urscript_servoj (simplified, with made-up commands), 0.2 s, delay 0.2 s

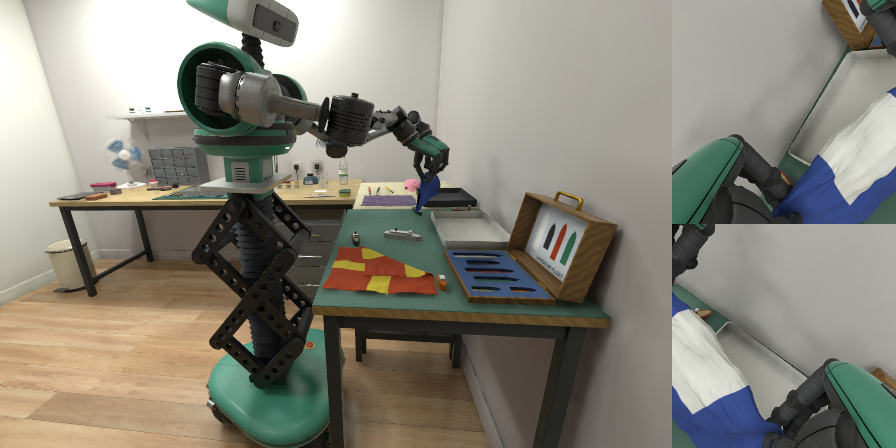R joints 78 2 -84 78 37 -85 79, 532 116 174, 2 -1 -100, 100 -6 2, 0, tips 20 36 123, 24 48 125, 5 40 122, -10 43 56, -22 42 51. L joints 44 42 -23 81 62 -73 -20, 592 302 175, 1 -1 -100, -85 52 -1, 0, tips 16 -34 123, 23 -47 125, 6 -47 122, -10 -43 56, -22 -42 51. Torso joints 314. Base. Camera 376 -900 347, -14 94 -30, 99 14 -4
right: servoj([1.3688, 0.0277, -1.4679, 1.3535, 0.6407, -1.4818, 1.3800])
right: rq_move(255)
right: set_thumb([0.020, 0.036, 0.123])
right: set_index([0.024, 0.048, 0.125])
right: set_middle([0.005, 0.040, 0.122])
right: set_ring([-0.010, 0.043, 0.056])
right: set_little([-0.022, 0.042, 0.051])
left: servoj([0.7675, 0.7354, -0.3933, 1.4180, 1.0866, -1.2746, -0.3536])
left: rq_move(255)
left: set_thumb([0.016, -0.034, 0.123])
left: set_index([0.023, -0.047, 0.125])
left: set_middle([0.006, -0.047, 0.122])
left: set_ring([-0.010, -0.043, 0.056])
left: set_little([-0.022, -0.042, 0.051])
set_torso([0.314])
set_base([0.000, 0.000, 0.0000])

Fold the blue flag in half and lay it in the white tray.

right: servoj([1.3702, 0.0935, -1.4767, 1.3436, 0.5989, -1.3823, 1.3144])
right: set_thumb([0.019, 0.066, 0.108])
right: set_index([0.018, 0.030, 0.116])
right: set_middle([0.004, 0.030, 0.115])
right: set_ring([-0.010, 0.043, 0.055])
right: set_little([-0.021, 0.041, 0.052])
left: servoj([0.7966, 0.6646, -0.4157, 1.3724, 1.0225, -1.1985, -0.3125])
left: set_thumb([0.019, -0.067, 0.107])
left: set_index([0.018, -0.030, 0.116])
left: set_middle([0.004, -0.036, 0.115])
left: set_little([-0.021, -0.041, 0.051])
set_base([0.000, 0.000, 0.0002])
